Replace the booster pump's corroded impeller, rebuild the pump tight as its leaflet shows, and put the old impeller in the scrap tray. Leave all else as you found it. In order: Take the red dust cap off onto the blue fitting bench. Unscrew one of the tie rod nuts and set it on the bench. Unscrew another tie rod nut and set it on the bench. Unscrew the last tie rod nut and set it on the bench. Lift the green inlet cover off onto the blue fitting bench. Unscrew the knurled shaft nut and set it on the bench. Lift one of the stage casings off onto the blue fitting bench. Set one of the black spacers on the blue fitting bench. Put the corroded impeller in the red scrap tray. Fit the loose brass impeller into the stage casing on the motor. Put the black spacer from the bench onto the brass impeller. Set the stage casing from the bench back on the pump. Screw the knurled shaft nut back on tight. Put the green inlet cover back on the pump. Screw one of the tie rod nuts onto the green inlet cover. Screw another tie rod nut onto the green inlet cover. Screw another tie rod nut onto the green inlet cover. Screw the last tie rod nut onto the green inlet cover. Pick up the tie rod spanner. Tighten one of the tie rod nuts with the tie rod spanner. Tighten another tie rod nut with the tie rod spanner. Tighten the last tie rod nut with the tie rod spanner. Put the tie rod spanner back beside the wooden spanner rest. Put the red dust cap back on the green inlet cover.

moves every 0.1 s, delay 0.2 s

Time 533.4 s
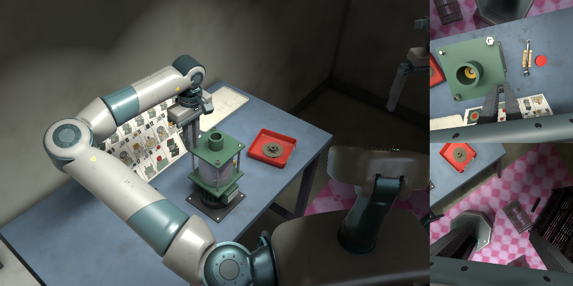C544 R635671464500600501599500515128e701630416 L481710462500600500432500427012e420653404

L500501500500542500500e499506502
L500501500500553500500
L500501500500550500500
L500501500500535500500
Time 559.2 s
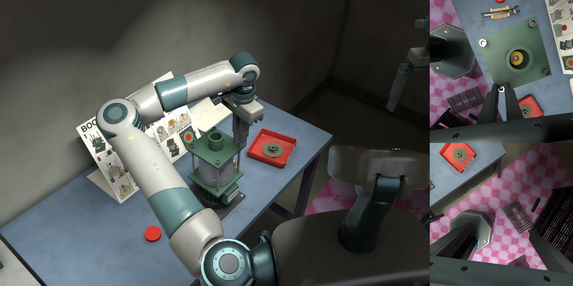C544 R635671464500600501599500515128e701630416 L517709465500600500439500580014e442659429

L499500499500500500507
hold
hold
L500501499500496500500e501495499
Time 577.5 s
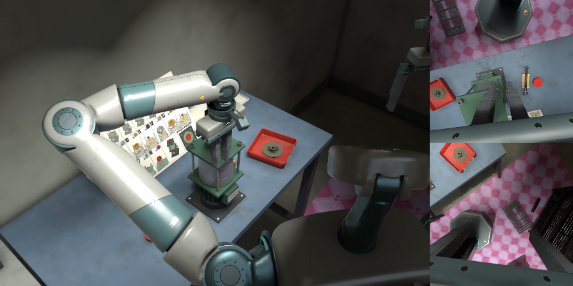C544 R635671464500600500599500515128e701630416 L499699431500600502443501418024e422637395

L451534469499427499500e465528446
L456551490499427499500e471535464
L462565508499428499500e479537481
L467572518499428500500e484535493
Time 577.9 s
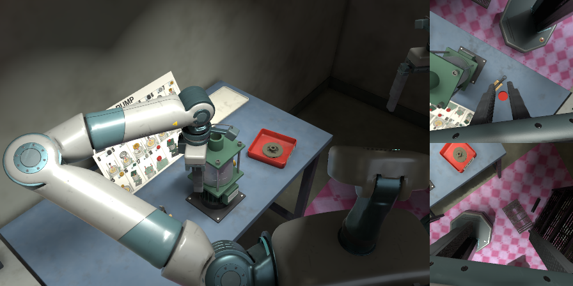C544 R635671464500600501599500515128e701630416 L483709419500600501524501403027e411644377

L469574522500428500500e488536499
L470575523500428500500e491533502
L471576524501428500500e492534504
L471576524501427500500e494531505
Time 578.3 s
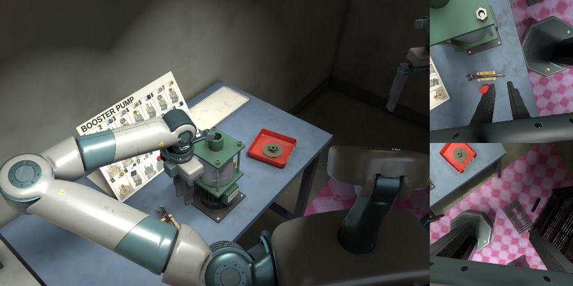C544 R635671464500600501599500515128e701630416 L474731425500600500584499445027e406655376

L473576522501427500500e496531508
L476574520501428500500
L483566514501433500500e497533509
L489555509501441501500e498531510
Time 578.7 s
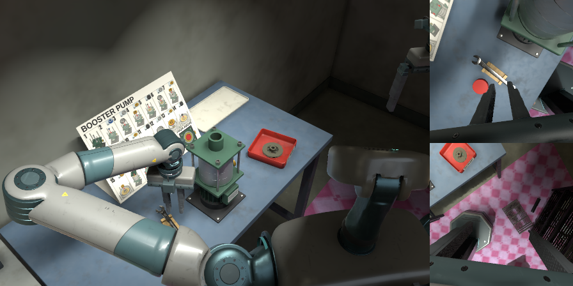C544 R635671464500600501599500515128e701630416 L466753432501600499598499518027e404664378

L495537505501458501500
hold
L500508501501489500500
L500503500
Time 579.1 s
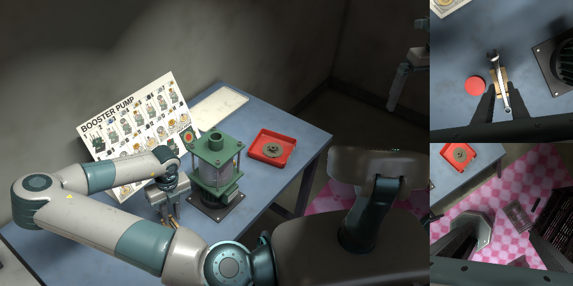C544 R635671464500600501599500515128e701630416 L464764434500600500582500557027e404671380

hold
hold
L500508498
L501515497500499500500
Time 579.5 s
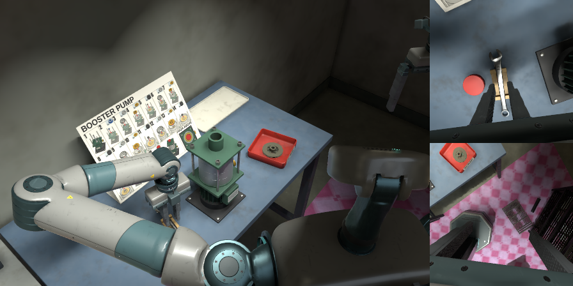C544 R635671464500600501599500515128e701630416 L464765434500600500580500560027e404672380

L501517497e498513500
L501515498e498514500
L500510499
L500506499
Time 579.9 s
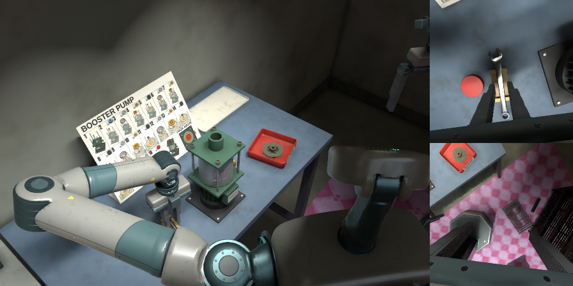C544 R635671464500600501599500515128e701630416 L464769433500600500580500560027e404675380

L500504499
hold
hold
L500501500501500500473
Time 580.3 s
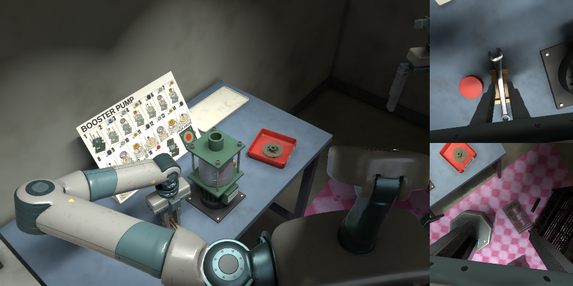C544 R635671464500600501599500515128e701630416 L464771433500600500580500560027e403677380

hold
hold
hold
hold
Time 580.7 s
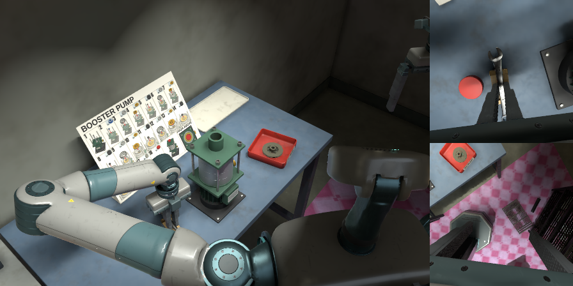C544 R635671464500600501599500515128e701630416 L464771433500600501580499560013e403677380

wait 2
L500485500500508500500
L498469502500517500500
L492449509500528500500
L486435516500536501500
L481427523500541501500e501471492
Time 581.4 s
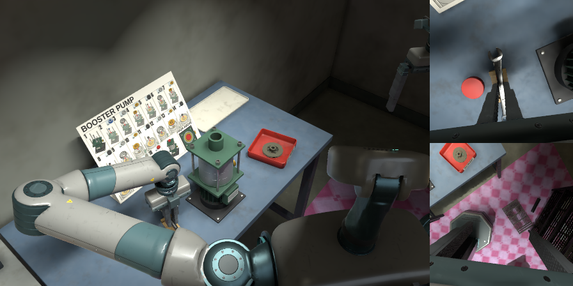C544 R635671464500600501599500515128e701630416 L464764434500600501587499549013e403674378

L478424527500543501500
L476423529500544501500
L476423530500544501500
L475423530500545500500
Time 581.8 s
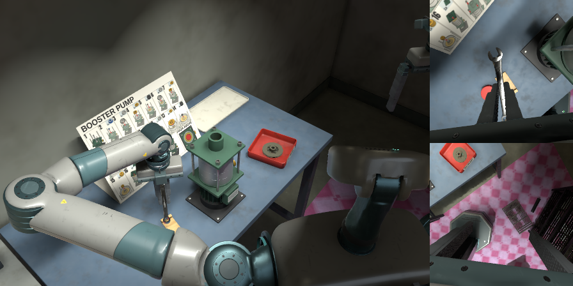C544 R635671464500600501599500515128e701630416 L457742442500600501600500509013e403667376

L476423531500545500500e510472511
L480422532500545501500e514469518
L487424535500544501500e518467525
L504430538500544501500e525464536
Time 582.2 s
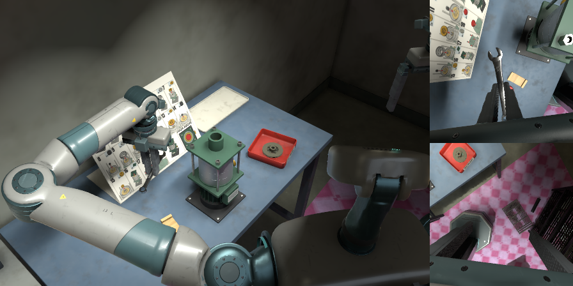C544 R635671464500600501599500515128e701630416 L449715453501600501591500458013e406659379

L523441542500544501500
L546459542500545501500
L562478539501545501500
L566501534501545500500
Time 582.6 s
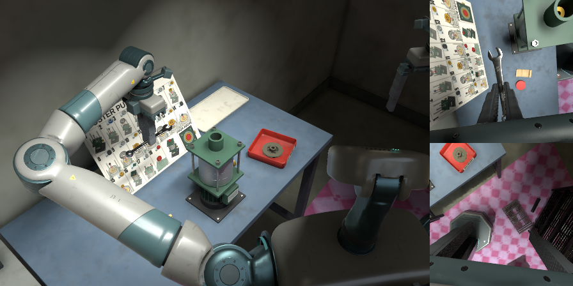C544 R635671464500600501599500515128e701630416 L453699464500600500567500426013e414649391

L561520528501542500500
L543534519500533500500e518509532
L525540510500522499500
L511531503
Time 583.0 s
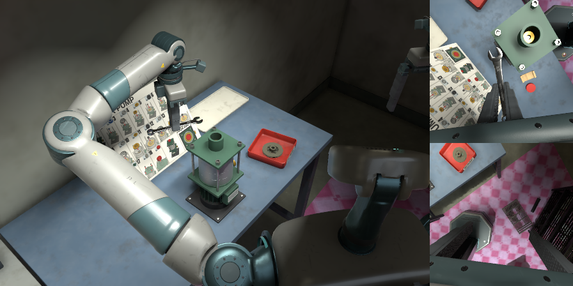C544 R635671464500600501599500515128e701630416 L472701474499600500529500404013e423647405

L504519500501505499500
hold
hold
hold
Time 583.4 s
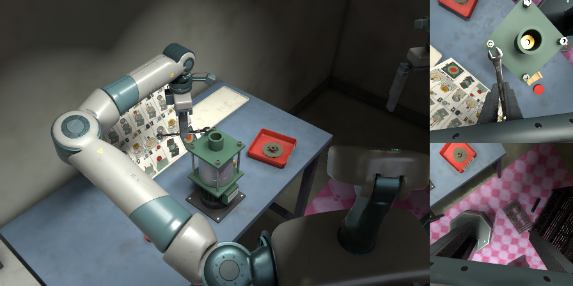C544 R635671464500600501599500515128e701630416 L474709475500600500519500402013e423650407

hold
L500501502500503500500
L501501506500505500500
L502501507500506500500
L504500506
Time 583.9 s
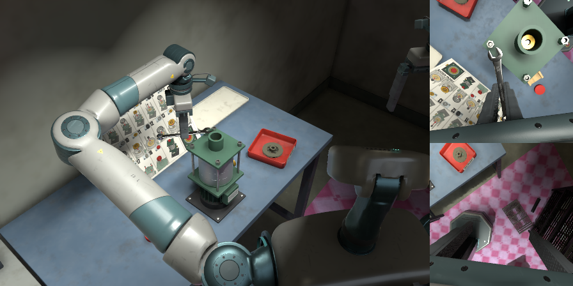C544 R635671464500600501599500515128e701630416 L475709475500600501517501401013e423651408

L504500502
hold
L503500498
L503500498
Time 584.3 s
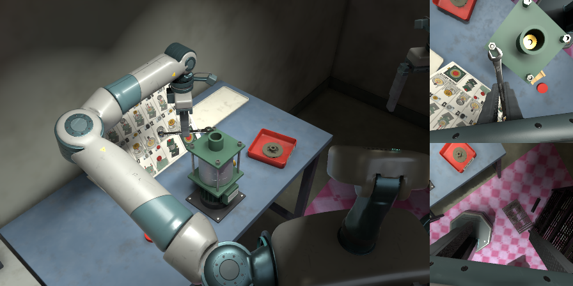C544 R635671464500600501599500515128e701630416 L475709477500600500513500401013e424651409

L503500498
L503500498500499500500
L503500498500498500500
L503500498500498500500
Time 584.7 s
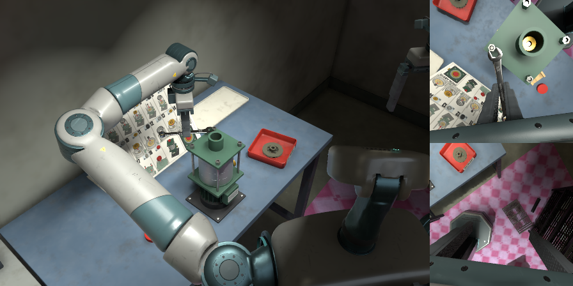C544 R635671464500600501599500515128e701630416 L476709477500600501513501401013e425651409

hold
hold
hold
hold
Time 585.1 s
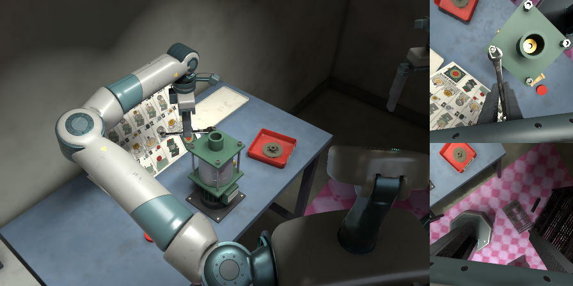C544 R635671464500600501599500515128e701630416 L477709477500600501515501401013e425650409

L503501500
L505501502
L506501502
L505500503500501500500
L503500506500508500500
L500500510500515500500
